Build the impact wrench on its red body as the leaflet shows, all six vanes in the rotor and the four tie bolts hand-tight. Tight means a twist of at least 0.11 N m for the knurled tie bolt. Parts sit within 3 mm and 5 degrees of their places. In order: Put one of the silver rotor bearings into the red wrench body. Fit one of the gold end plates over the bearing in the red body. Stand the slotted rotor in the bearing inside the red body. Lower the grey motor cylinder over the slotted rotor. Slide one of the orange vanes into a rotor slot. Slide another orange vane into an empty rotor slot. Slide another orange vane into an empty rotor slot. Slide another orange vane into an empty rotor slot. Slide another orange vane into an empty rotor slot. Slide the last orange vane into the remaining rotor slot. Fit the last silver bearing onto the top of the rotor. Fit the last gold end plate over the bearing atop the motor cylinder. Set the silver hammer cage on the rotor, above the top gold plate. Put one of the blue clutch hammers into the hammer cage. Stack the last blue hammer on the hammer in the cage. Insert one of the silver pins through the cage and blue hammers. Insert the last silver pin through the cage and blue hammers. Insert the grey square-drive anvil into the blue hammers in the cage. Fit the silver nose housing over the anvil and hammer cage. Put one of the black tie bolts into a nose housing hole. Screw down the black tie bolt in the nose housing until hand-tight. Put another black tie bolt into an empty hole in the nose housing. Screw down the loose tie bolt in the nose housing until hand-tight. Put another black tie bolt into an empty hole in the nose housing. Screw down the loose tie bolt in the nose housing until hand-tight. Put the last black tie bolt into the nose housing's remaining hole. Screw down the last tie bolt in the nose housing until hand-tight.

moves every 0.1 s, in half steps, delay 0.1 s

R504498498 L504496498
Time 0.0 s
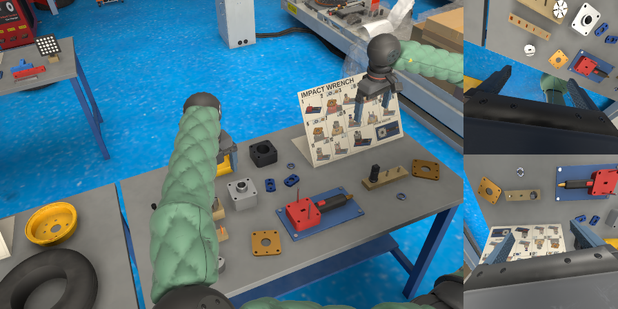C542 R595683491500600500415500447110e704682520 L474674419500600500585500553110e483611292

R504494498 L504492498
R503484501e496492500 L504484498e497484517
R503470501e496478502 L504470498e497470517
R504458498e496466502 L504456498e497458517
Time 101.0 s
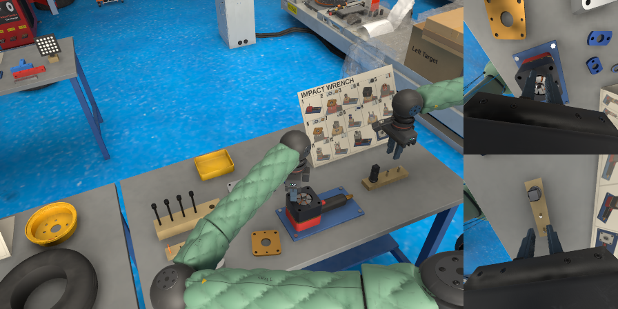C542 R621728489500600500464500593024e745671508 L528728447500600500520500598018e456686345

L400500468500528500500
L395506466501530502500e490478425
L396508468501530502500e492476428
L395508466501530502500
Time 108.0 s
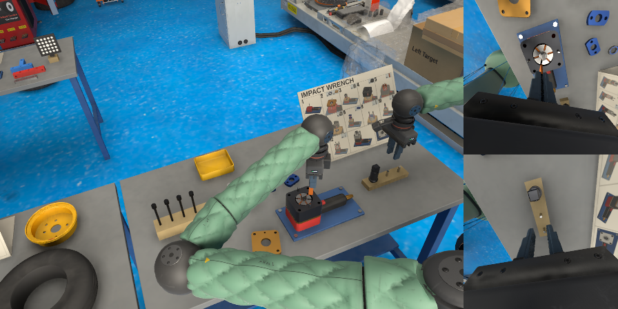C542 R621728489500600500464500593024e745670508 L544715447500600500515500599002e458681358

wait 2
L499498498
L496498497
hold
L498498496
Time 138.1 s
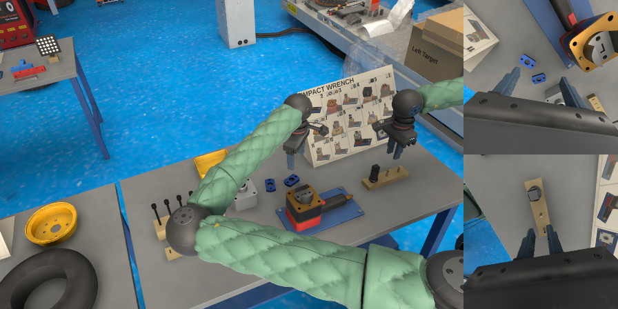C542 R621728489500600500464500593024e745670508 L535720481501600500448500415078e463673377

L497566544501536502500e522528536
L497582535502530499500
L495594527502524499500
L499594516500516500500
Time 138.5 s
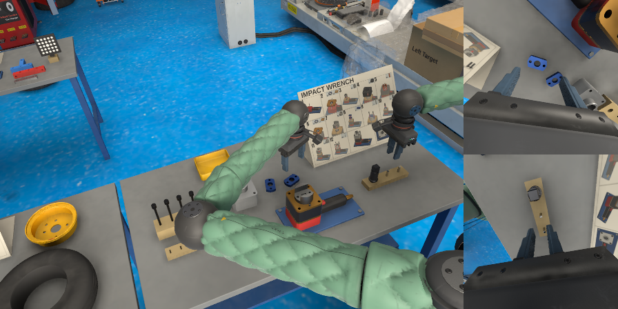C542 R621729489500600500464500593024e745671508 L534734490500600500428500431078e467677383

L499578507
L500550500503502501500
L501520497
hold
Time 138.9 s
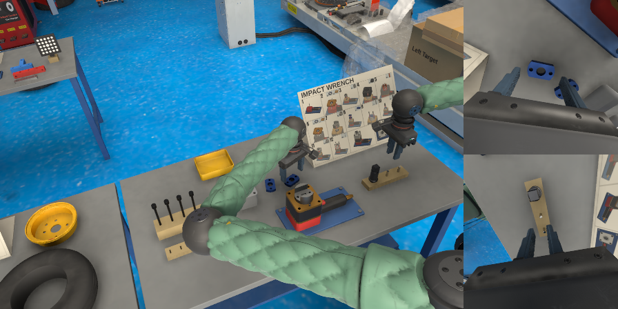C542 R621728489500600500464500593024e745671508 L534751493500600500423500437078e469686385

L499496498
hold
L499506498
L497522499500498500500
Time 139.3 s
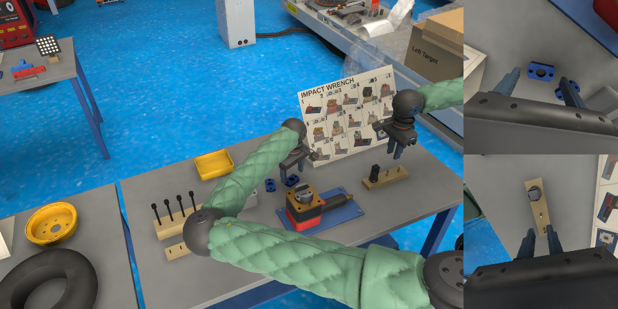C542 R621728489500600500464500593024e745671508 L534752493500600500423500437078e469686384

L497532499
L498526496499498498500
L500516496
hold
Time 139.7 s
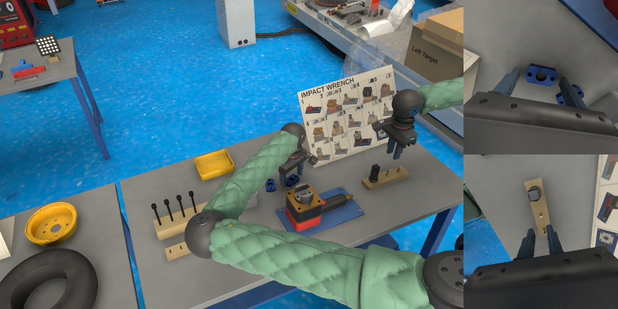C542 R621728489500600500464500593024e745671508 L534758493500600500423500436078e470689384

hold
L501496497501500502470
hold
hold
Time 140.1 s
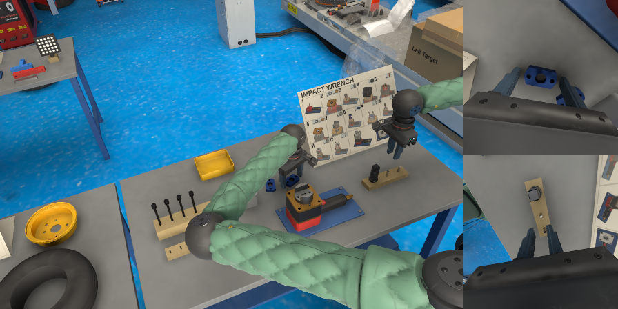C542 R621728489500600500464500593024e745671508 L534758493500600500424500435072e470689384

hold
L499494498
L498472496e503488510
L499444494e496474506
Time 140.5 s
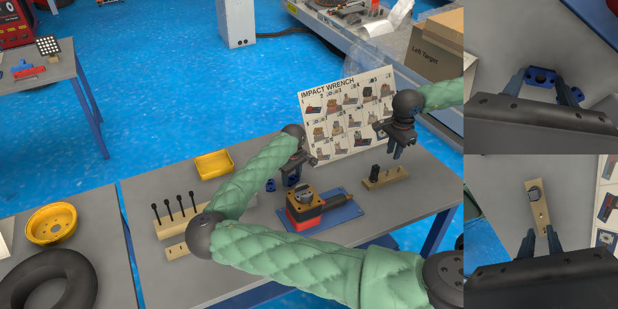C542 R621728489500600500464500593024e745671508 L534758493500600500424500435059e470689384

L502416486500502500500e491464500
L501398475499506498500e488462494
L503392461500508500500e484458485
L503400445500510500500e479458475
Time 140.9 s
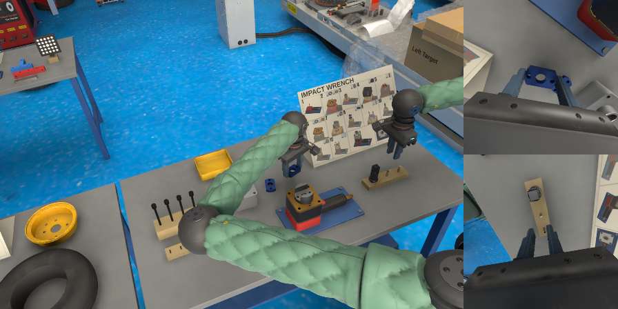C542 R621728489500600500464500593024e745670508 L534740490500600500422500438059e468682383

L505412431500514500500e476462465
L504420420499516498500e474464455
L508430412499518498500e477472453
L509436404499520498500e476476445
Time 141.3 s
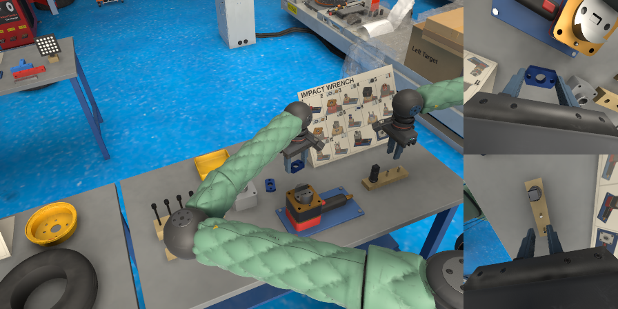C542 R621728489500600500464500593024e745671508 L535723475500600501416500446059e462672374

L509446403498520501500
L507454403498520501500
L507476417499518498500
L505500433499514498500
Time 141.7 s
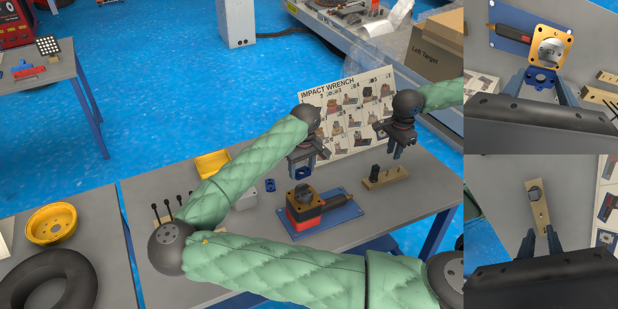C542 R621728489500600500464500593024e745671508 L537713456500600501409500458059e457667361

L503522456
L503534474498504501500
L503526488
L500508496500502500500
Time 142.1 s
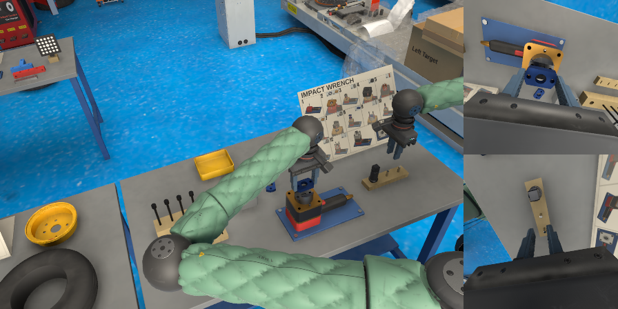C542 R620728489500600500464500593024e745671508 L538718448500600500407500464059e455670354

hold
hold
L502500495494500496500
L502502495486500494500
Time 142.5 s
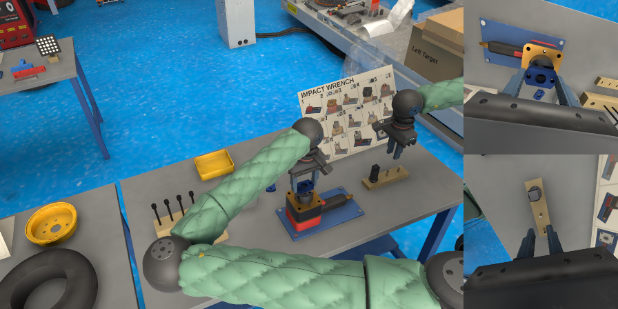C542 R621728489500600500464500593024e745671508 L538719448501600498407500464059e455670354

L500502496483498493500
L500502496484498494500
L501502497489500496500
L501502497
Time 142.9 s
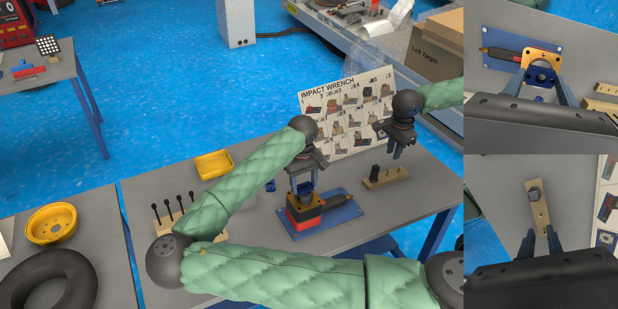C542 R620728489500600500464500593024e745671508 L538720447505599488407501463059e456671356

L499502498
L499502498
L500502500504500503500
L499502498508500503500e498496496
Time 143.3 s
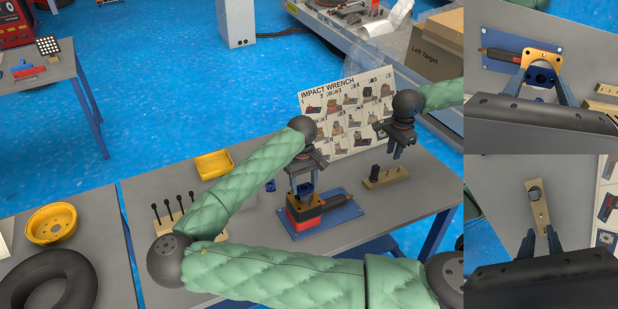C542 R621728489500600500464500593024e745671508 L538721447505599487407500463059e456671357

L499502498516500506500
L500502496521500507500
L502508495516500506500
L501514497
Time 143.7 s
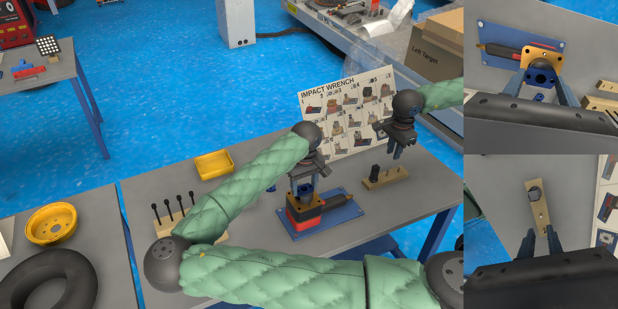C542 R621728489500600500464500593024e745671508 L538722447501600499407500464059e455671354

L499518498
L499516498500500500500
L501508497
hold
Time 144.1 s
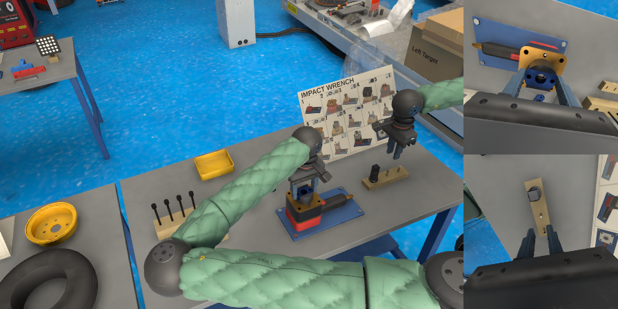C542 R620728489500600500464500593024e745671508 L538726448501600500407500463059e455673353

hold
hold
L499498498
hold
L499498498
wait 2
L499498498500500500516
hold
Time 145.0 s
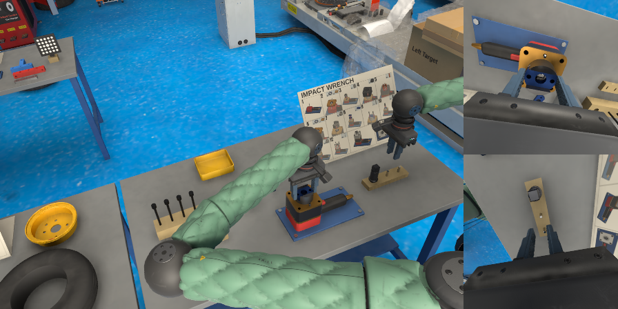C542 R621728489500600500464500593024e745671508 L538726447500600500407500463059e455673353

hold
hold
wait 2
L501488497
L499472498
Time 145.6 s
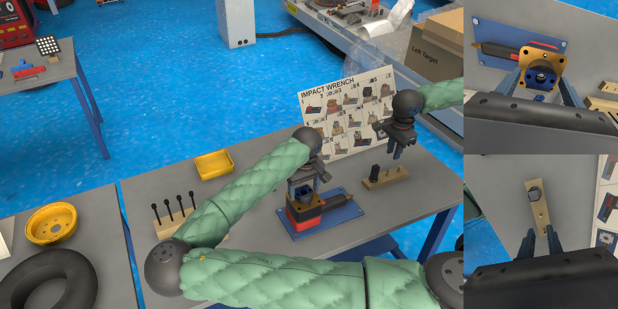C542 R621728489500600500464500593024e745671508 L538726448500600500407500463075e455673353

L495466504500494500500
L489474514500484500500
L484486526500476500500
L477494535500468500500
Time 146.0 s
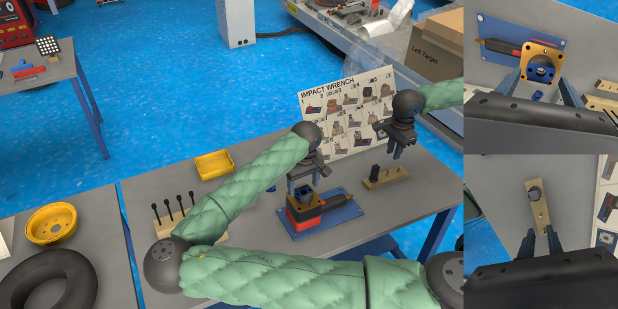C542 R621728489500600500464500593024e745671508 L537721449500600500409500459075e455671354

L475500541500464500500
L474504543500460500500
L473508542500460500500
L473510542501462502500
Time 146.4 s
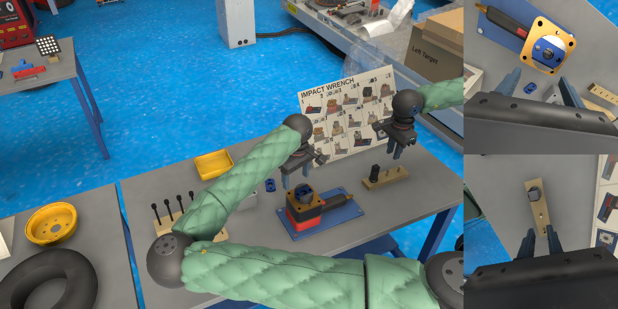C542 R621728489500600500464500593024e745671508 L532721458501600499423500437075e456672357

L472510543503462501500e507504523
L472510543502460499500
L472512543500460500503
L474514543500460500500
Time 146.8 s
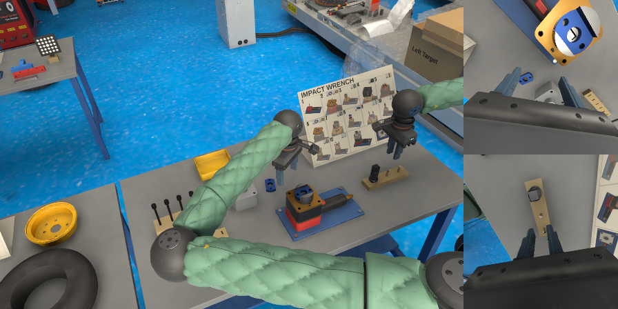C542 R621728489500600500464500593024e745671508 L526724467501600500444500417075e457672361

L473518544501460502500
L473524542501462502500
L473532540500462500500
L473540542502460499500
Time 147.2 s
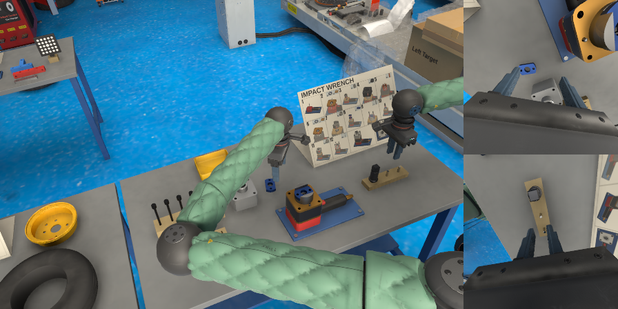C542 R621728489500600500464500593024e745671508 L520729477500600500470500405078e459675366

L473556542503462501500
L477572535501466502500e518534529
L484580526500476500500
L489570514500486500500
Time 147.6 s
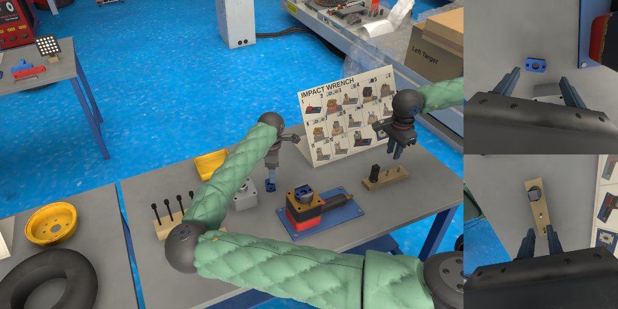C542 R621728489500600500464500593024e745671508 L515741486500600500497500400078e462681371

L495552503
L499520498503498501500
hold
hold
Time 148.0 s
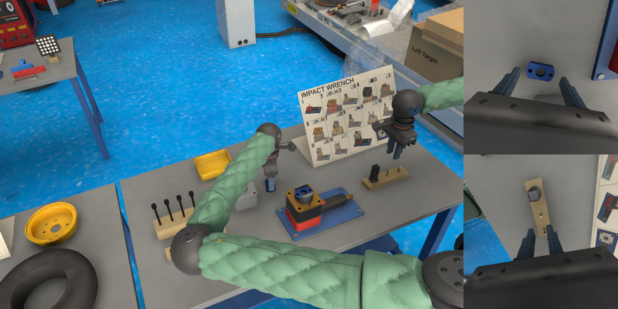C542 R621728489500600500464500593024e745671508 L513752488500600500504500400078e464686372

hold
L497514499
L497530499500498500500
L499532498
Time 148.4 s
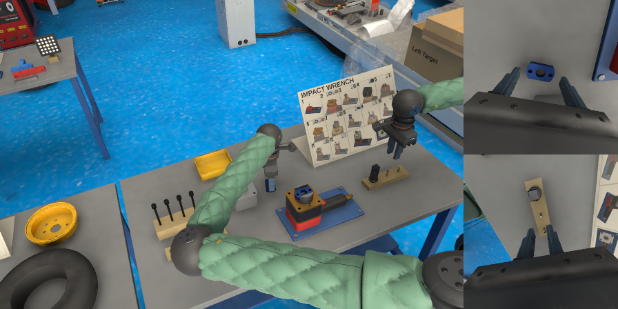C542 R621728489500600500464500593024e745671508 L513753488500600500504500400078e464687372

L499520498500498500500
hold
L501500497
L501496497500500500470
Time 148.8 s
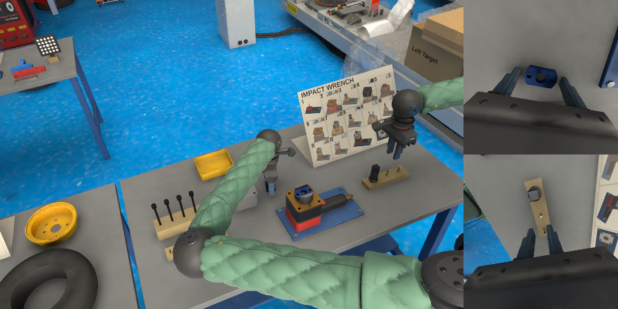C542 R621728489500600500464500593024e745671508 L513759488500600500506500400078e464689372

hold
L499498498
hold
L499494498
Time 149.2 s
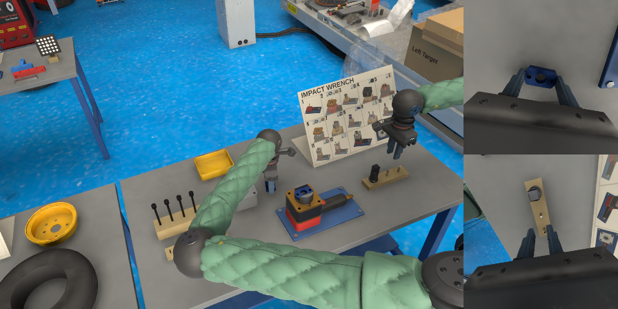C542 R621728489500600500464500593024e745671508 L513758488500600500506500400059e465689372

L501472497
L502442495502504499500e496474506
L506412486502512499500
L513396476500518500500
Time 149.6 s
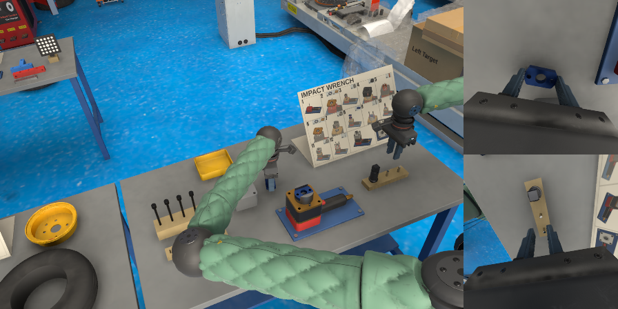C542 R620729489500600500464500593024e745671508 L513753488500600500504500400059e464687372

L518400464500528500500
L522410458500534500500
L525426455500538500500
L527440454498540501500
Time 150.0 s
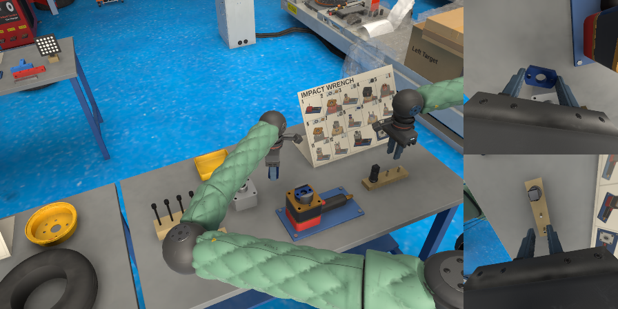C542 R621728489500600500464500593024e745670508 L517734482500600501486501401059e460678368

L528452453497540499500e492476488
L528458453499540498500
L526464452500540500500
L526466452500540500500
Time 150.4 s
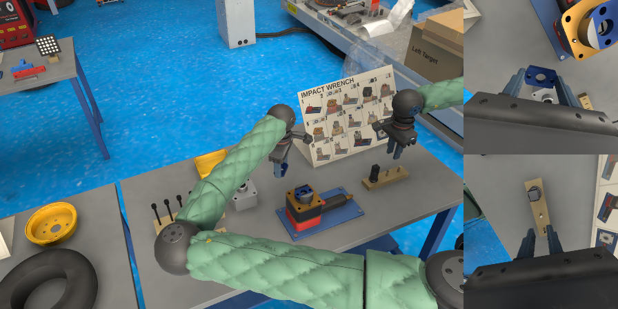C542 R621728489500600500464500593024e745670508 L523723473500600500458500409059e458672364

L527466454500538500500
L527466454500540500500
L528470451500540500500
L528474451499540498500
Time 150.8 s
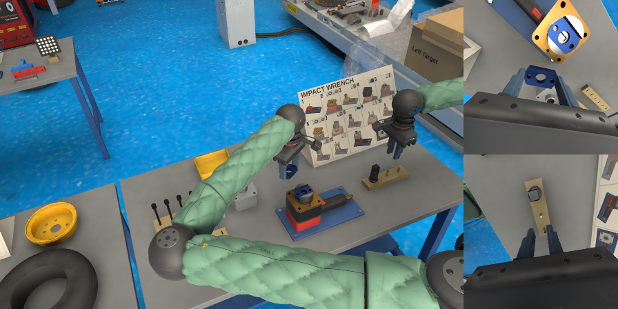C542 R621728489500600500464500593024e745670508 L528717463500600500434500425059e457669360

L527478454499538498500
L525484455500540500500e498492492
L524496457500536500500e498496492
L522508463500532500500
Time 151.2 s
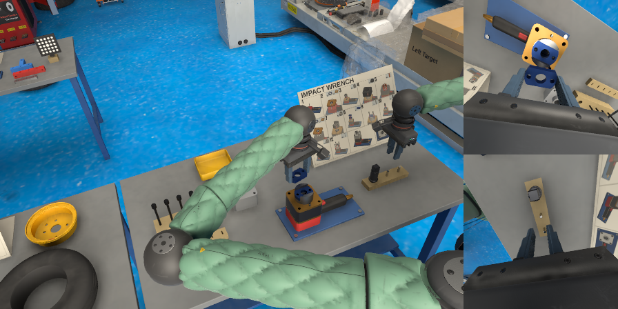C542 R621728489500600500464500593024e745670508 L534712454500600500415500448059e455667356

L516522472500522500500
L509532482500514500500
L504524489
L502508495
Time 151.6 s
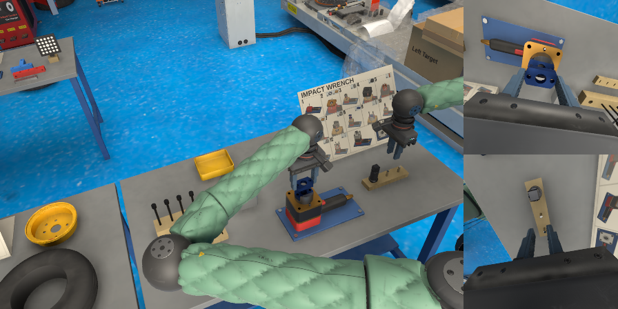C542 R621728489500600500464500593024e745671508 L538717448500600500407500463059e455669354

L501498497
hold
L501498497499500498500
L501498497492500497500
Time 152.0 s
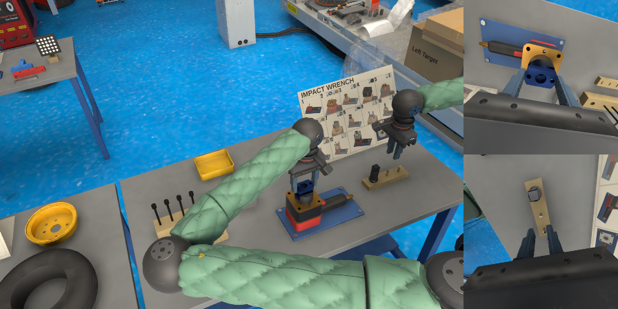C542 R621728489500600500464500593024e745671508 L538718448500600500407500464059e455670353

L501500497487500495500
L501502497481500493500
L500502496481500493500
L503502496
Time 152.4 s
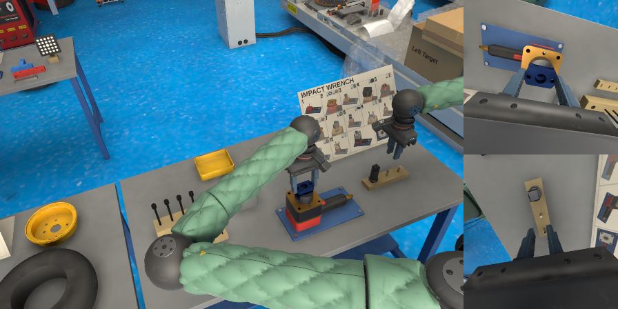C542 R621728489500600500464500593024e745671508 L538719448504600491407500464059e455671356

L501502497
L499502498
L497502499
L498502501503498501500
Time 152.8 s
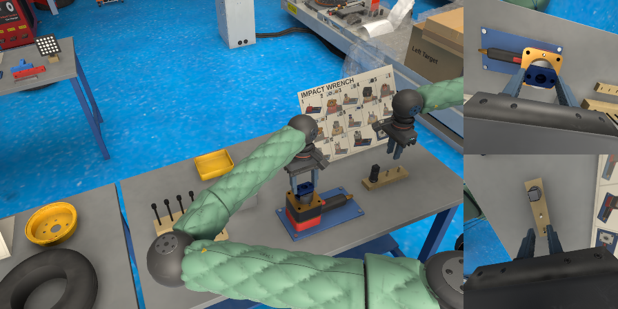C542 R621728489500600500464500593024e745671508 L538720448505599487407500464059e456671357

L499504498508498503500
L501504497516500506500
L500504496521500507500
L500502496516500506500
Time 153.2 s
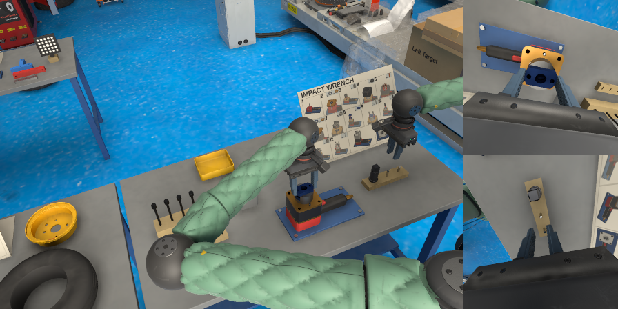C542 R621728489500600500464500593024e745671508 L538722448503600492407500463059e456672355

L501504497
L501504497
hold
hold
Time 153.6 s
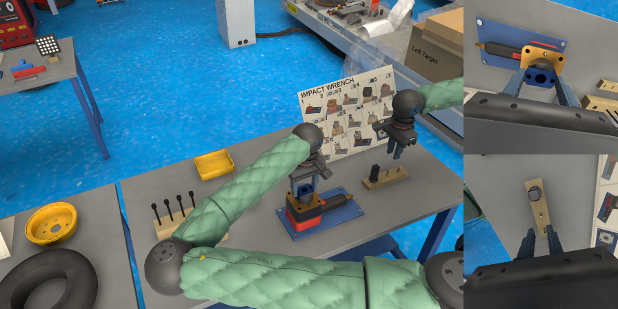C542 R621728489500600500464500593024e745671508 L538723448501600499407500463059e455673353

hold
L499498498500500500516
hold
hold
L501498497
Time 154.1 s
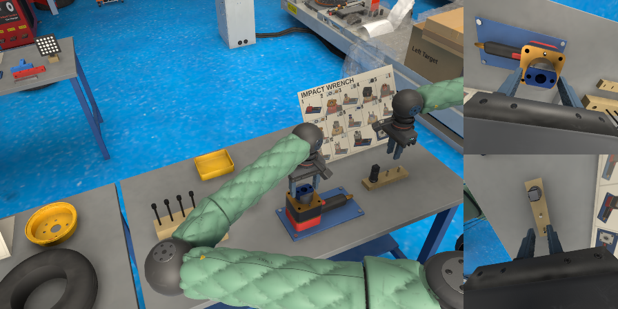C542 R621728489500600500464500593024e745671508 L538723448500600499407500463075e455673353

R501488497 L501488497
R501470497 L498470496e501486506
L488460493500500500503e494478492
R499504498 L468460484
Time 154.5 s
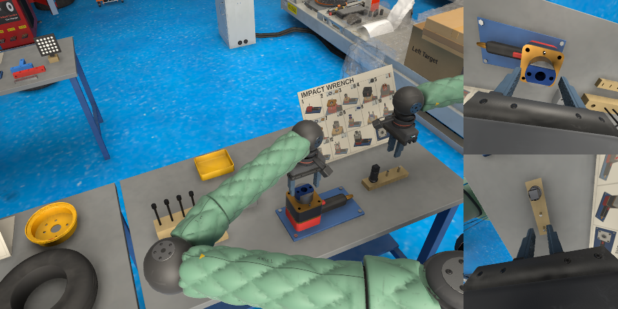C542 R621725489500600501464499593024e745670508 L538720448500600499407500463078e455671353

R498540496 L443470474500500500505
R498568496 L418478468
R501576497 L404488462500498500505
R501568497e493528499 L399494460
